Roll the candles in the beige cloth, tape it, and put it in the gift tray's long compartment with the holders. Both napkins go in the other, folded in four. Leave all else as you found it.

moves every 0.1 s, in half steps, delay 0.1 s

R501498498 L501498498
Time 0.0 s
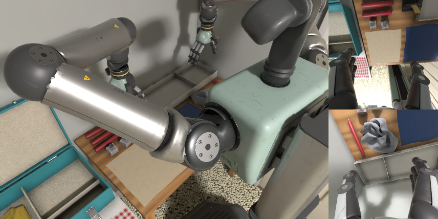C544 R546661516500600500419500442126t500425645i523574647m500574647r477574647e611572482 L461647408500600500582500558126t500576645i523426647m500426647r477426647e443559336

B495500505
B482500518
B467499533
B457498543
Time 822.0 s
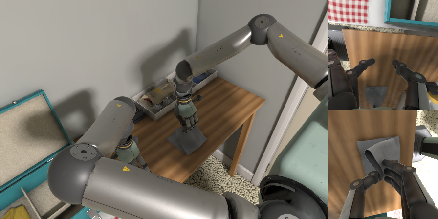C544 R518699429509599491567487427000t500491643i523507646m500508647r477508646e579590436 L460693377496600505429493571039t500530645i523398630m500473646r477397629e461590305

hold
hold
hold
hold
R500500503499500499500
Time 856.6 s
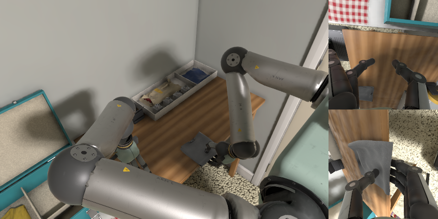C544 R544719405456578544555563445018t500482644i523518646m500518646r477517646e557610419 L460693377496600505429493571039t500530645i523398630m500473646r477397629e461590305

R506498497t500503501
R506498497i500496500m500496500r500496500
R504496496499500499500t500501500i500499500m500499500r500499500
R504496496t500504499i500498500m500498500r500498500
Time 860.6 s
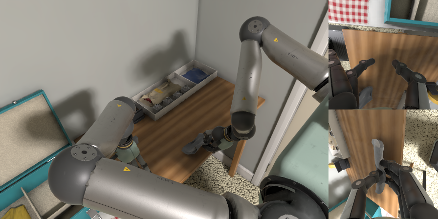C544 R540702408461583541559556442000t500491646i523502646m500509649r477502646e573589431 L460693377496600505429493571039t500530645i523398630m500473646r477397629e461590305

R479464524499500499500
R480466526499500499500
R479464527499500499500
R480464526499500499500
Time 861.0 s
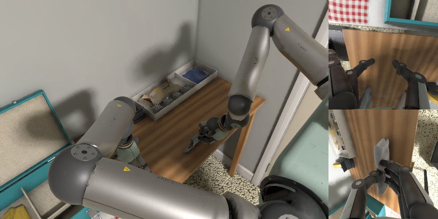C544 R535694414462584539560554441000t500491646i523502646m500509649r477502646e582582435 L460693377496600505429493571039t500530645i523398630m500473646r477397629e461590305

R483462523497500500500
R485460522497500500500
R486456523499500499500
R485454525499500499500e534472502
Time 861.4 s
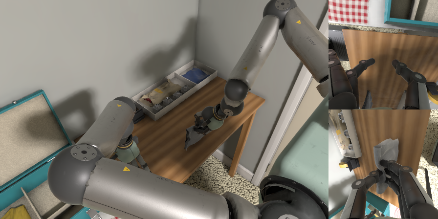C544 R531686420463585538560553440000t500491646i523502646m500509649r477502646e591577438 L460693377496600505429493571039t500530645i523398630m500473646r477397629e461590305

R487456525499500499500
R489458523499500499500
R490464519499500499500
R494472514499500499500
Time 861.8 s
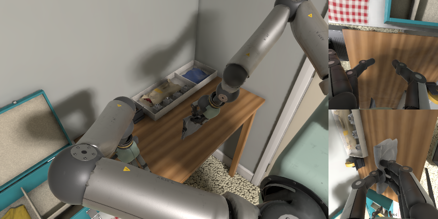C544 R528677425464586537561551440000t500491646i523502646m500509649r477502646e598571438 L460693377496600505429493571039t500530645i523398630m500473646r477397629e461590305

R497482508
R500492503
hold
R501498499
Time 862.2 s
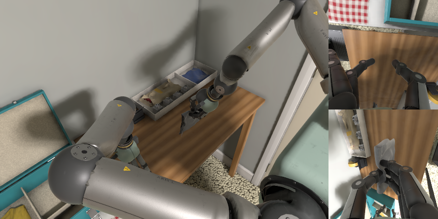C544 R526673427465586536562550439000t500491646i523502646m500509649r477502646e601570438 L460693377496600505429493571039t500530645i523398630m500473646r477397629e461590305

hold
hold
hold
hold
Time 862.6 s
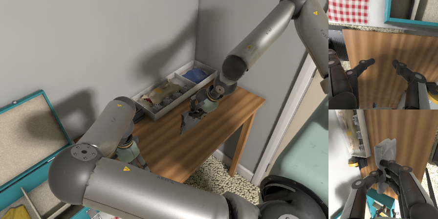C544 R526673427465586536561550439000t500491646i523502646m500509649r477502646e601570438 L460693377496600505429493571039t500530645i523398630m500473646r477397629e461590305

hold
hold
hold
hold
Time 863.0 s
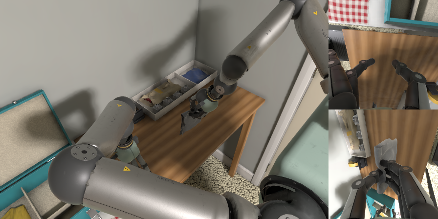C544 R526673427465586536561550439000t500491646i523502646m500509649r477502646e601570438 L460693377496600505429493571039t500530645i523398630m500473646r477397629e461590305

hold
hold
hold
hold
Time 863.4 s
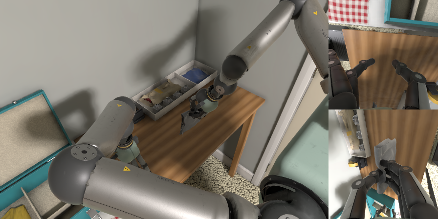C544 R526673427465586536561550439000t500491646i523502646m500509649r477502646e601570438 L460693377496600505429493571039t500530645i523398630m500473646r477397629e461590305

hold
hold
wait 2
B502500500
B509499500
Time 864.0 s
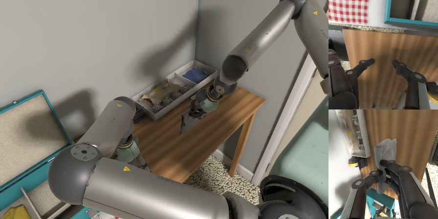C544 R526673427465586536562550439000t500491646i523502646m500509649r477502646e601570438 L460693377496600505429493571039t500530645i523398630m500473646r477397629e461590305

B520498500
B531498500
B539498500
R498502504 B545497500
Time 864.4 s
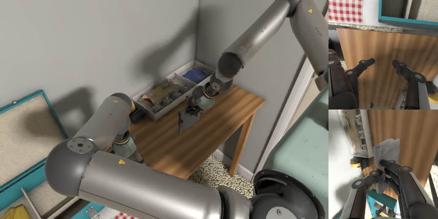C544 R522672433465586536561551439000t500491646i523502646m500509649r477502646e596570444 L456692382495600506429493571039t500530645i523398630m500473646r477397629e456590311

B548497500
B548497500
B544497500
B539497500
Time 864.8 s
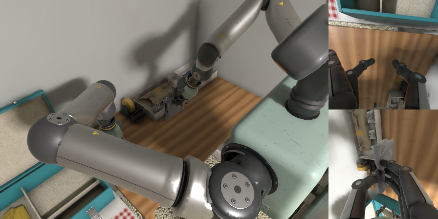C544 R508673449465587536562550439000t500491646i523502646m500509649r477502646e583570460 L442693398496600505429494571039t500530645i523398630m500473646r477397629e443590326

B531498500
B522498500
B511499500
hold
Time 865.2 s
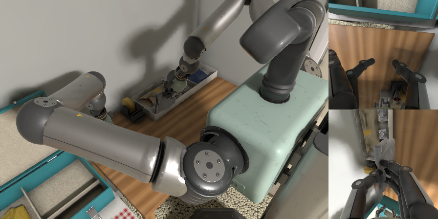C544 R499673460465587536562550439000t500491646i523502646m500509649r477502646e574570470 L433693409496600505429494571039t500530645i523398630m500473646r477397629e434590337

hold
hold
hold
hold
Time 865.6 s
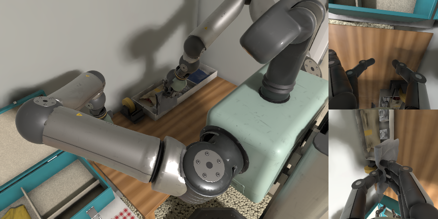C544 R499672460465586536561551439000t500491646i523502646m500509649r477502646e573570471 L433692409496600505429493571039t500530645i523398630m500473646r477397629e433590337

hold
hold
hold
hold
